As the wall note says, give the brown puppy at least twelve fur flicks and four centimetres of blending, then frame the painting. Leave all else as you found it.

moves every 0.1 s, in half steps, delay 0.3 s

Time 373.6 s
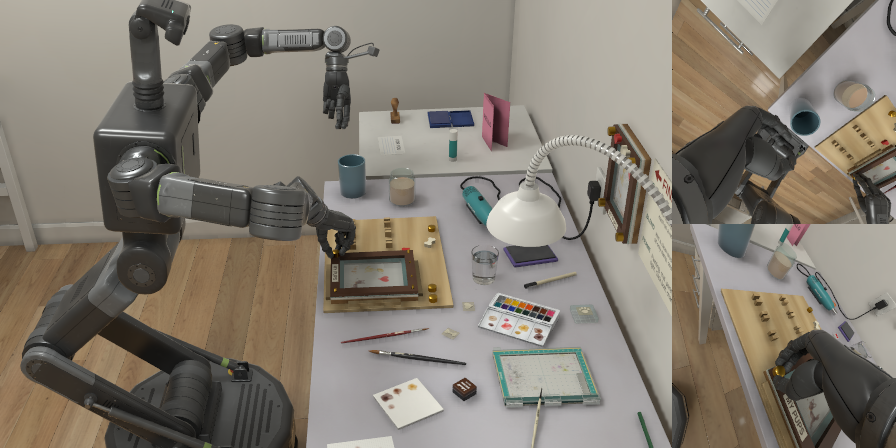C532 R484766650500600500578500563012t515534624i524562625m506560625r491540560l479540554e462686561 L489729753489547412494412454023t515473624i524434625m506434625r490460566l479461559e413685790

Rt504524490i498488496m499487494r499501499l500501499
Rt505523491i498489496m499487494r499501499
Rt506526489i497487495m499486493
R498498499500504500500t507530486i497485494m499483491r500501499
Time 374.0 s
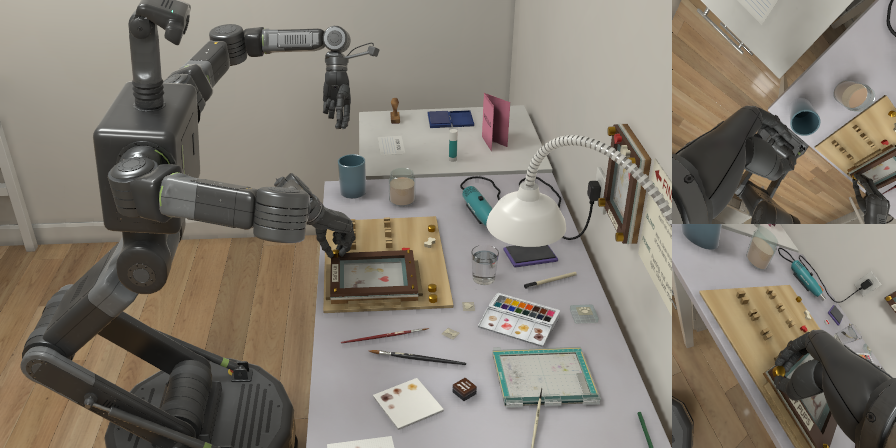C532 R484766650500600500589500545011t513535624i524561625m507560625r491541557l479541552e464689564 L489729754489547412494412454023t515473624i524434625m506434625r490460566l479461559e413685790

R498498499500526500500
R498498499500544500500t507530486r500501499
R496498499500534500500
hold
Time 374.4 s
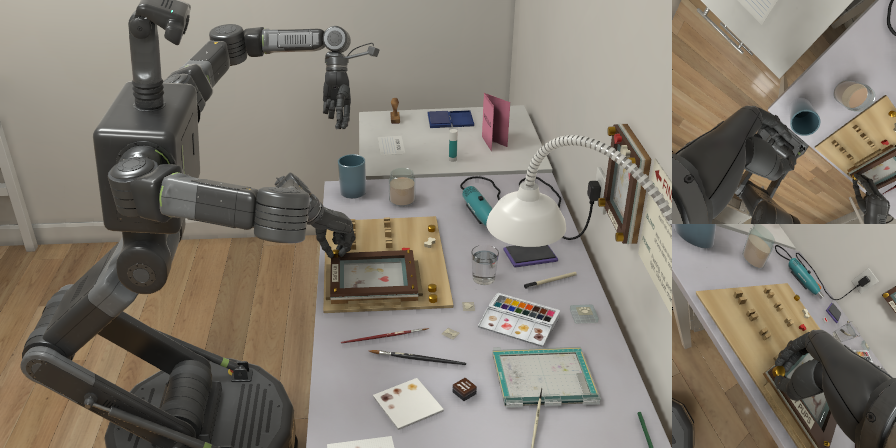C532 R484766650500600500590500543011t513535624i524561625m507560625r490542557l478542551e464689565 L489729753489547412494412454023t515473624i524434625m506434625r490460566l479461559e413685790

R498498499500504500500t510530486
Re503494505
Rt512530485m495482490
hold
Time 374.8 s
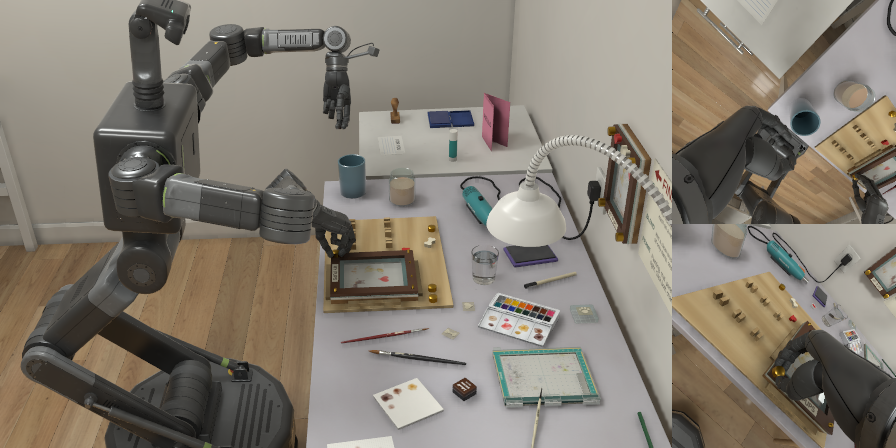C532 R484766650500600500597500523010t511535624i525560625m510560625r490543556l478542551e466692569 L489729754489547412494412454023t515473624i524434625m506434625r490460566l479461559e413685790

hold
Rt511529486i496481493m502497500
Rt511526487m501500501
hold
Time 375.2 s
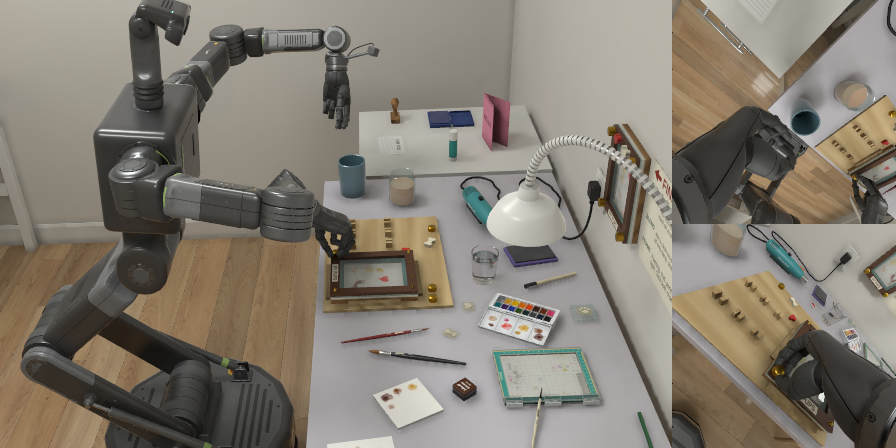C532 R484767649500600500598500522008t512536623i525562625m505556623r490543556l478542551e466691569 L489729753489547412494412454023t515473624i524434625m506434625r490460566l479461559e413685790

hold
hold
Rt510527487i494480492m500499499
hold
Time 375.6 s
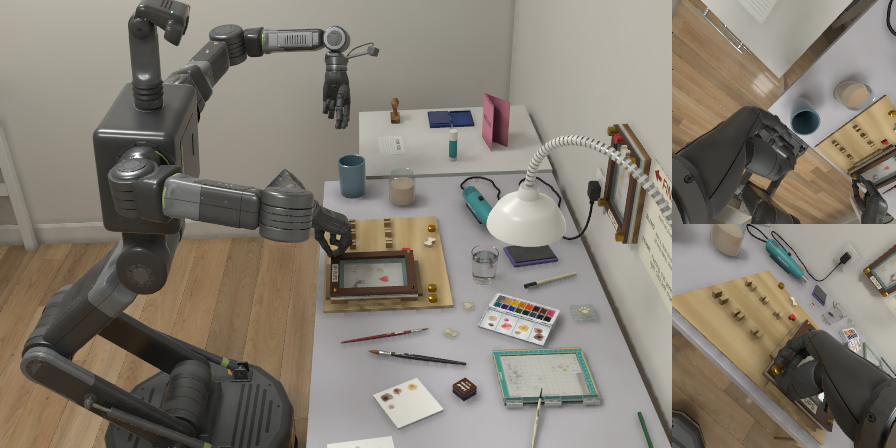C532 R483766649500600500598500522002t514537623i526563626m505546618r490543556l478542551e466691569 L489729753489547412494412454023t515473624i524434625m506434625r490460566l479461559e413685790

hold
Rt506514495i498489497m500499500
Rt500501500i501500500m500500501
Rt500499500i501501500m500501500
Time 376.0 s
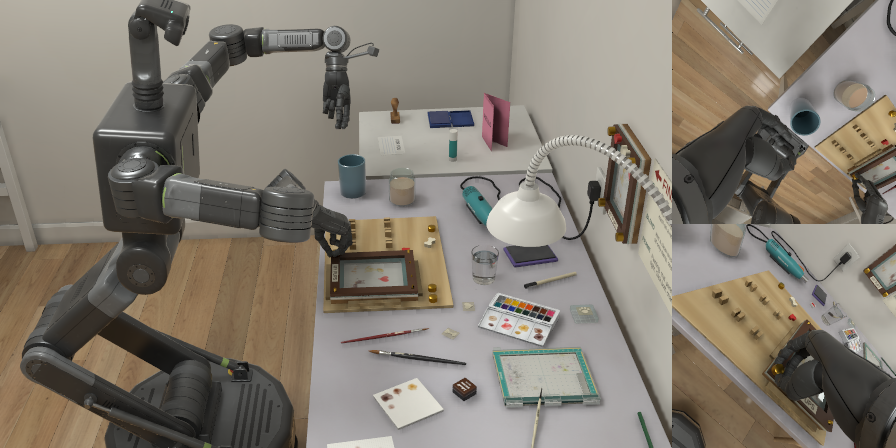C532 R483766649500600500598500522003t514537623i525563626m505546618r490543556l478542551e466691569 L489729753489547412494412454023t515473624i524434625m506434625r490460566l479461559e413685790

Rt500499500i500502500m500503501
Rt501499500i500502500m500504501
Rt501498499i500503500m500505501
Rt501490500i500509500m500518505r500500503l500498502
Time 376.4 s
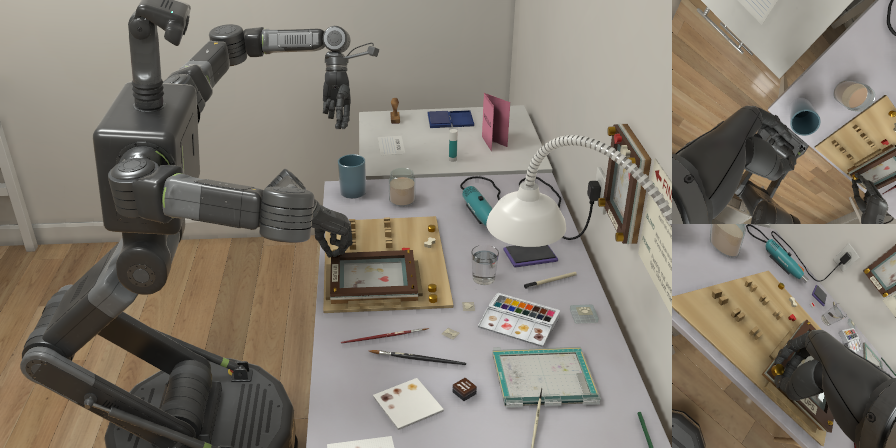C532 R484766649500600500598500522005t513535624i526564626m505545618r490543556l478542551e466691569 L489729753489547412494412454023t515473624i524434625m506434625r490460566l479461559e413685790

Rt501489501i499512500m501526507r500499504l500499503
Rt501492501i498509500m502530508r500498507l501498506
Ri498500500m502523505
Ri499495500m501503501r500501503l500500503
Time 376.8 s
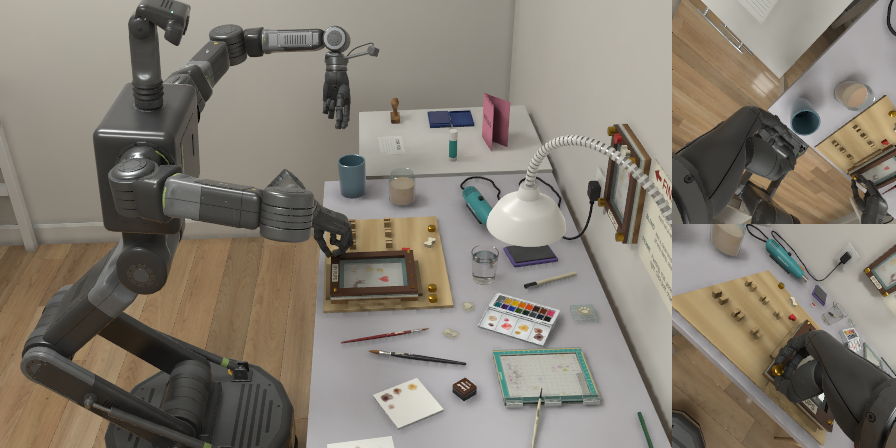C532 R483766649500600500598500522009t514533623i526566625m505547617r490543556l478542551e466691569 L489729753489547412494412454023t515473624i524434625m506434625r490460566l479461559e413685790

Ri500495500m500494500r500500502l500500502
Rm499492500r500500502
hold
Rr500499501l500500501
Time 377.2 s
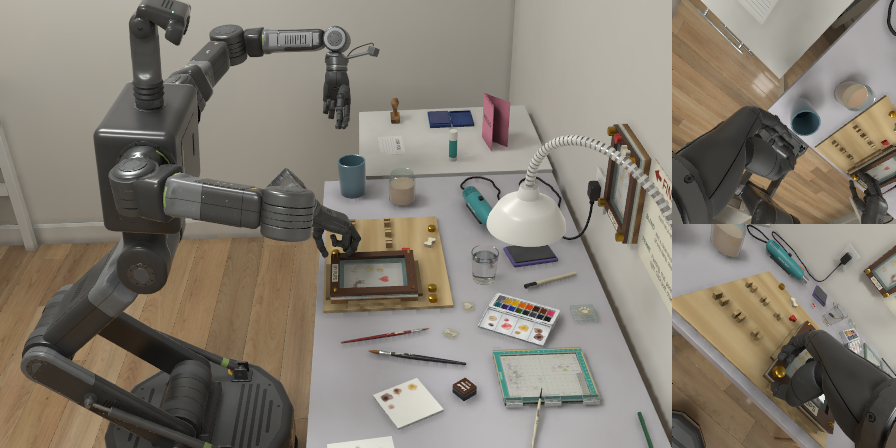C532 R484766650500600500598500522037t515523624i524573625m507578625r490541563l479539557e466691569 L489729754489547412494412454023t515473624i524434625m506434625r490460566l479461559e413685790

Rr500499501
hold
hold
R510474491500492500500t500501500i500499500m500499500
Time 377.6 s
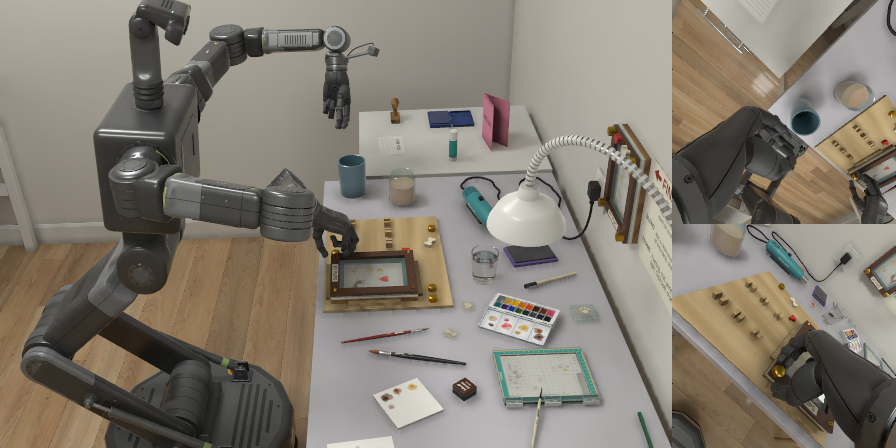C532 R484766650500600500598500522032t515523624i524571625m506570625r490541565l478539559e466691569 L489729753489547412494412454023t515473624i524434625m506434625r490460566l479461559e413685790

R527456484500484500500t501509499i499495499m500495499r500500498l501500499
R560460468500476500500t500502500i500498500m500499500r500501500l501500500
R592478452500470500500t500499500i500501500m500501500r500500501e471466445
R608488442502466500500i500502501r500500501e474470457
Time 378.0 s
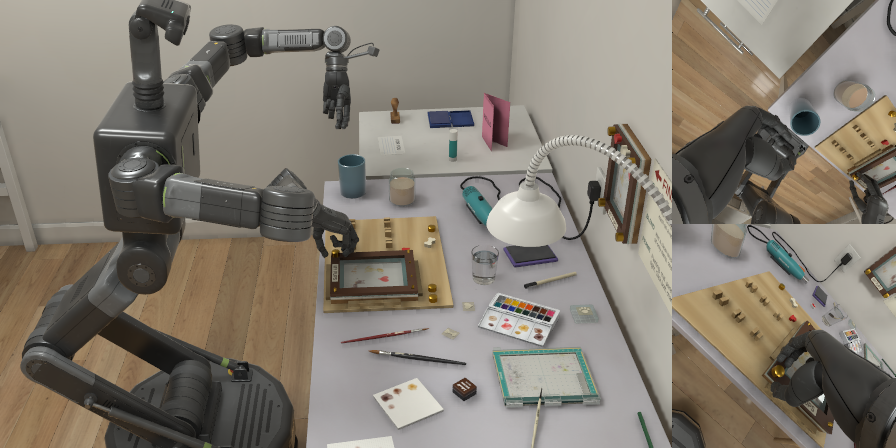C532 R484766650500600500597500523032t515523624i524571625m506570625r490540566l478539559e465690568 L489729753489547412494412454023t515473624i524434625m506434625r490460566l479461559e413685790

R612492441502466500500i500501500
R604500445500466500500
R599502448500468500500
R594506452501470498500
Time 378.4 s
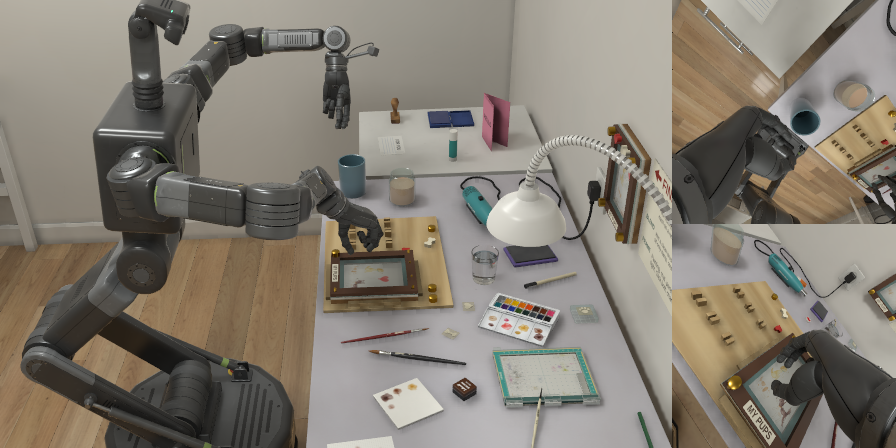C532 R501759641500600499590501543029t515525624i524569625m506569625r490540566l479539559e460682558 L489729753489547412494412454023t515473624i524434625m506434625r490460566l479461559e413685790

R588510455501470498500
R578514457500472498500e508568508
R569512461500474498500
R552510469500480500500
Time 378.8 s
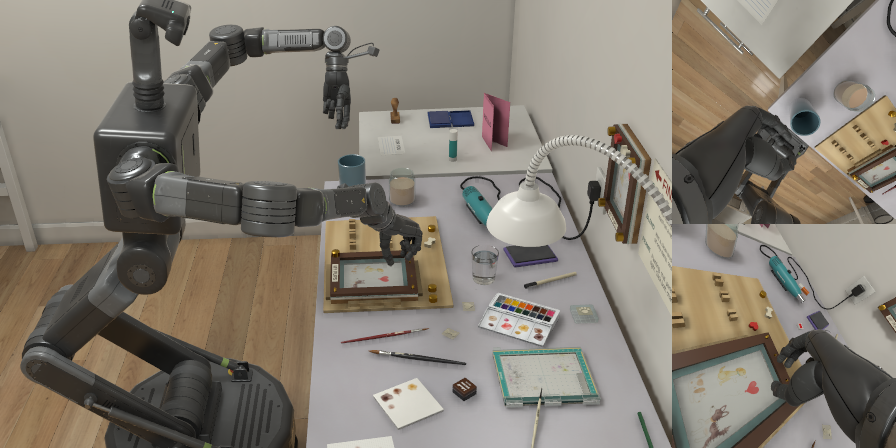C532 R523760630499600500578501563030t515525624i524569625m506569625r490540566l479539559e459682557 L489729754489547412494412454023t515473624i524434625m506434625r490460566l479461559e413685790

R529504483500488498500
hold
hold
hold
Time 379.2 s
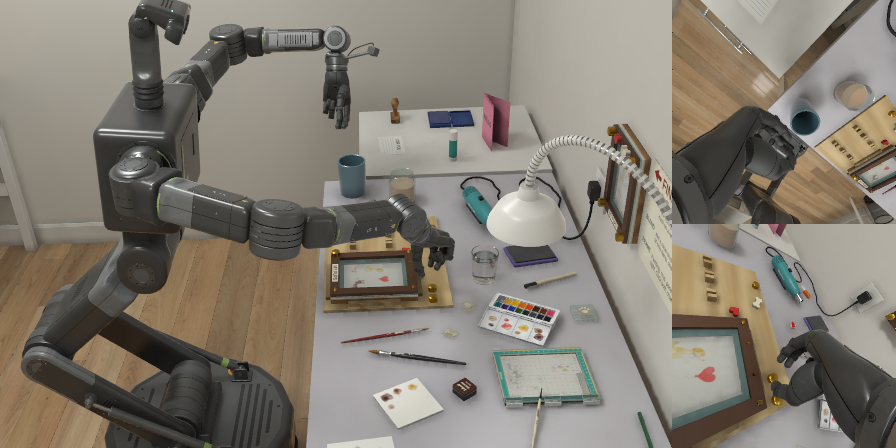C532 R537763622499600500566501575030t515525624i524569625m506569625r490540566l479539559e461694560 L489729753489547412494412454023t515473624i524434625m506434625r490460566l479461559e413685790

hold
hold
hold
R498526499
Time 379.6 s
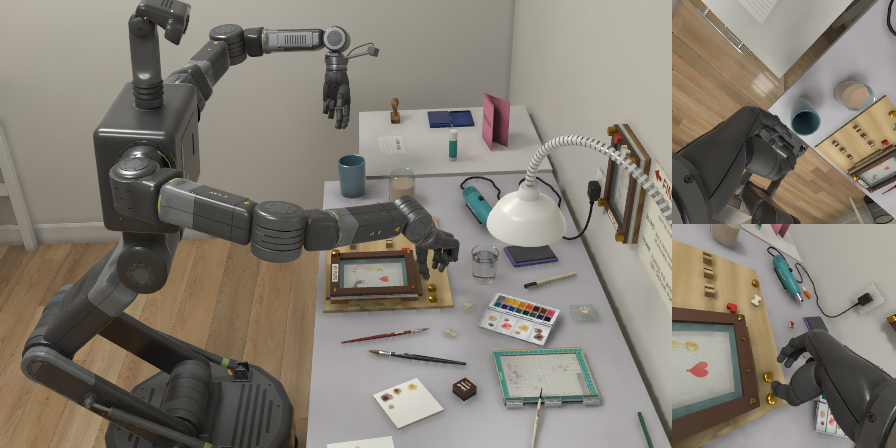C532 R539763621500600500564500577030t515525624i524569625m506569625r490540566l479539559e462695561 L489729753489547412494412454023t515473624i524434625m506434625r490460566l479461559e413685790

R498550499
R495556497
R499538496t500501500i500498500m500498500
R498520499t500504500i500496500m500495500
